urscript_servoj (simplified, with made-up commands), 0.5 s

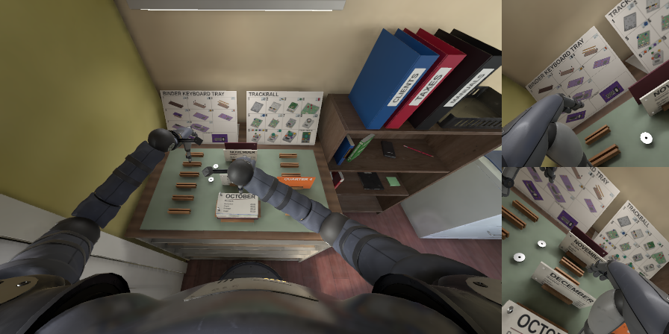R joints 31 5 -59 101 -3 -94 59, 486 37 138, 1 -2 -100, 100 -2 1, 96, tips 15 -19 119, 21 113 120, 4 114 121, -13 113 118, -27 109 99. L joints 30 39 -34 98 23 -63 35, 620 255 174, 17 0 -99, -99 1 -17, 96, tips 15 19 119, 21 -109 123, 4 -113 122, -12 -114 118, -28 -111 97. Torso joints 864. Base. Head 0 54. Camera 122 1 715, 58 0 -81, 0 -100 0
right: servoj([0.5493, 0.0918, -1.0307, 1.7569, -0.0603, -1.6489, 1.0315])
right: rq_move(0)
right: set_thumb([0.015, -0.019, 0.119])
right: set_index([0.021, 0.113, 0.120])
right: set_middle([0.004, 0.114, 0.121])
right: set_ring([-0.013, 0.113, 0.118])
right: set_little([-0.027, 0.109, 0.099])
left: servoj([0.5292, 0.6745, -0.5915, 1.7190, 0.3986, -1.0956, 0.6162])
left: rq_move(0)
left: set_thumb([0.015, 0.019, 0.119])
left: set_index([0.021, -0.109, 0.123])
left: set_middle([0.004, -0.113, 0.122])
left: set_ring([-0.012, -0.114, 0.118])
left: set_little([-0.028, -0.111, 0.097])
set_torso([0.864])
set_base([0.000, 0.000, 0.0000])
set_head([0.0013, 0.9494])

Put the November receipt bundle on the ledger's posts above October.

right: servoj([0.5733, 0.1057, -0.9857, 1.7097, -0.0138, -1.5807, 1.0007])
right: rq_move(7)
right: set_thumb([0.015, -0.008, 0.124])
right: set_index([0.021, 0.100, 0.125])
right: set_middle([0.004, 0.100, 0.125])
right: set_ring([-0.013, 0.101, 0.122])
right: set_little([-0.027, 0.094, 0.107])
left: servoj([0.5298, 0.6741, -0.5918, 1.7169, 0.3990, -1.0947, 0.6153])
left: set_thumb([0.015, 0.020, 0.119])
left: set_index([0.021, -0.112, 0.120])
set_base([0.000, 0.000, -0.0001])
